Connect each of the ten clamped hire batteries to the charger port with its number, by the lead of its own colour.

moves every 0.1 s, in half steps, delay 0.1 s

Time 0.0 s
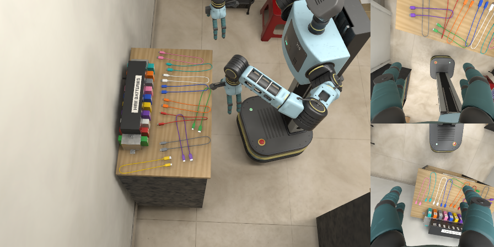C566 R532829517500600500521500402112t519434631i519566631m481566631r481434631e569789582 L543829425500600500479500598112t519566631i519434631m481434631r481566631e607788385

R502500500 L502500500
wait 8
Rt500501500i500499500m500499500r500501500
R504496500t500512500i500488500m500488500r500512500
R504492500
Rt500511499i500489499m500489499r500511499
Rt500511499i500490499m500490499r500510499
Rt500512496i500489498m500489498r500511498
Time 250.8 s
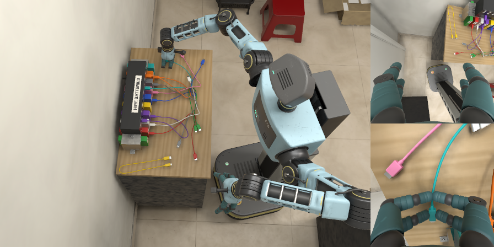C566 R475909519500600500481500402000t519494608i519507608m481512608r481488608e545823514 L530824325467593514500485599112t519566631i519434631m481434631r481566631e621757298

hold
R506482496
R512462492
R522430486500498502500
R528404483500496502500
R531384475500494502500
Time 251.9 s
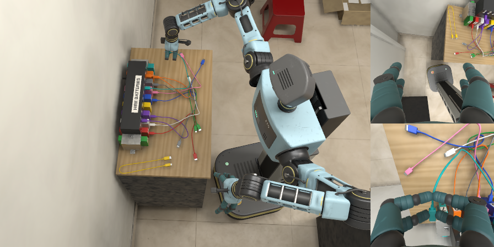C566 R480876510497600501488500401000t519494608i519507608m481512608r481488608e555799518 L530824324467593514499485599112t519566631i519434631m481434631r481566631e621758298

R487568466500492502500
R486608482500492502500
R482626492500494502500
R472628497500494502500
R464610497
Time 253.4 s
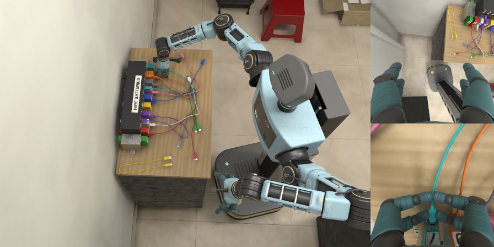C566 R468909505496600500495500400000t519494608i519507608m481512608r481488608e542828512 L530824325467593514500485599112t519566631i519434631m481434631r481566631e621758298

R490498500
R492498500
R492498500r500510493
R494498500
R494498500
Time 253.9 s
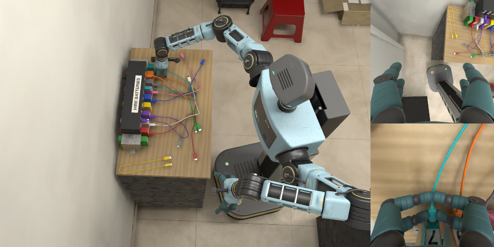C566 R466909505495600500495500400000t519495608i519506608m481512608r481488608e541830511 L530824325467593514500485599112t519566631i519434631m481434631r481566631e621758298

R494498500
hold
hold
R494500500t500508493i500487489m500488491r500512491
R492500500t500512489i500482482m500482484r500518484
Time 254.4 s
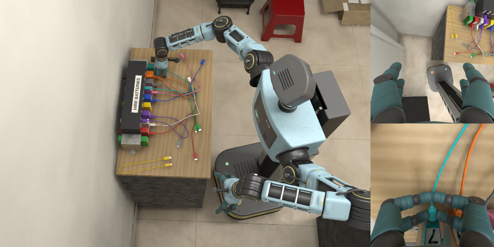C566 R466909505495600500495500400000t519495608i519506608m481512608r481488608e541830510 L530824324467593514500485599112t519566631i519434631m481434631r481566631e621758298

R490500500t500513488i500481481m500481483r500519483
R488500500
hold
hold
hold
R488502500500500500500
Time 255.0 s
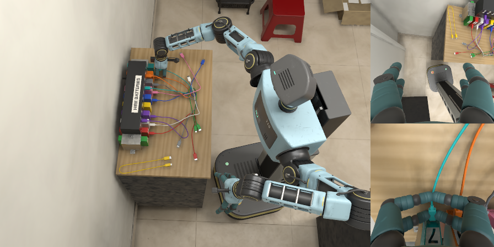C566 R465909505495600500495500400000t519495608i519506608m481511607r481489607e540831510 L530824324467593514500485599112t519566631i519434631m481434631r481566631e621758298

R484502500
R482502500
R482502500
hold
hold
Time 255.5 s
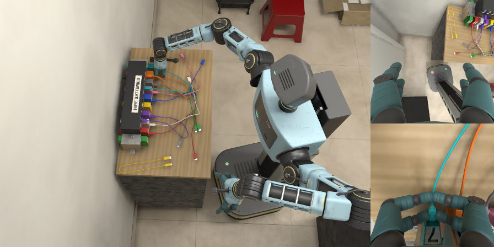C566 R464909505495600500495500400000t519495608i519506608m481511607r481489607e539832509 L531824324466593514500485599112t519566631i519434631m481434631r481566631e621758298

hold
hold
R490500500t500511490i500483484m500483485r500517485
R494500500t500503495i500492492m500490493r500510493
R498498500t500494500i500504499m500499500r500501500
R502498500t500491502i500509502m500503502r500497502
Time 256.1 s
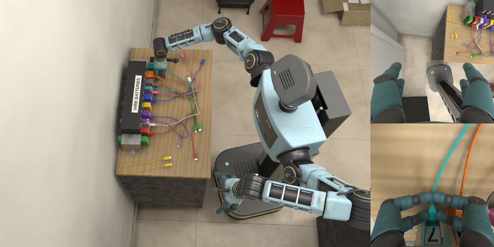C566 R464909505494600500495500400000t519493607i519506607m481512608r481488608e540831509 L530824324467593514500485599112t519566631i519434631m481434631r481566631e621758298

Rt500491502i500510502
Rt500495501i500507502m500502501r500498501
R504496498i500502501r500498501
R506488498t500501500
R510476498r500500499
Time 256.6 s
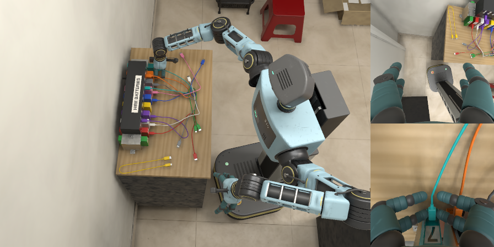C566 R464909505495600500495500400013t519485609i519515609m481515609r481485610e540830510 L530824324467593514500485599112t519566631i519434631m481434631r481566631e621758298

R512460500500502500500t500498500i500502500m500502500r500498499
R516436500500510500500
R522416500500520498500m500502500r500498500
R530402507500536498500
R540402517498548498500
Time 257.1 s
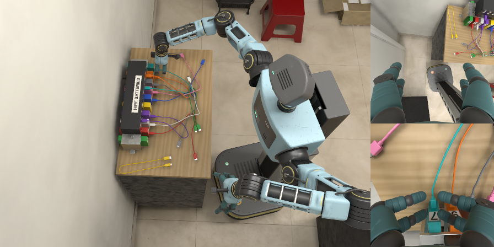C566 R468895506495600501484500401017t519483609i519516609m481517609r481483609e544821514 L530824325467593514500485599112t519566631i519434631m481434631r481566631e621758298

R549422537498558498500
R559448557498564496500
R563476573498568496500
R562496581496570496500
R562516583496568496500
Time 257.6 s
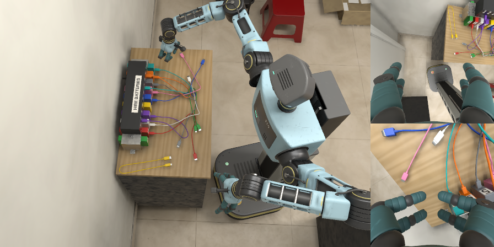C566 R479885518497600501441500419017t519483609i519517609m481517609r481483609e552803518 L530824325467593514500485599112t519566631i519434631m481434631r481566631e621758298

R560532581498566498500
R553550571498558498500
R545562557498550498500
R533560541500534498500
R521550526500522500500
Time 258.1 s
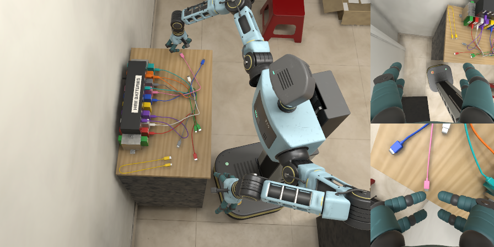C566 R490896532499600500414499449017t519483609i519517609m481517609r481483609e554801519 L530824325467593514500485599112t519566631i519434631m481434631r481566631e621758298

R512530512
hold
hold
hold
R508510490
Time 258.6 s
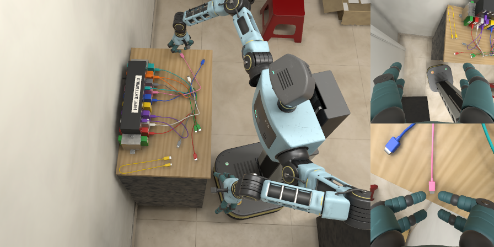C566 R491900534499600500412499453017t519483609i519517609m481517609r481483609e554802519 L530824325467593514500485599112t519566631i519434631m481434631r481566631e621758298

R512524480
R521544468500500498500
R523560460
R521564468
R512558480502500500500
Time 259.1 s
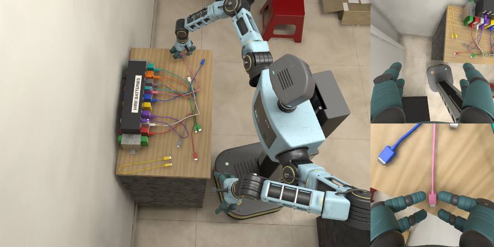C566 R494909528500600500412500453017t519483609i519517609m481517609r481483609e553806519 L530824325467593514500485599112t519566631i519434631m481434631r481566631e621758298

R506544492
R502530496
R502516498
Rt500505500i500495500m500495500r500505500
Ri500496501
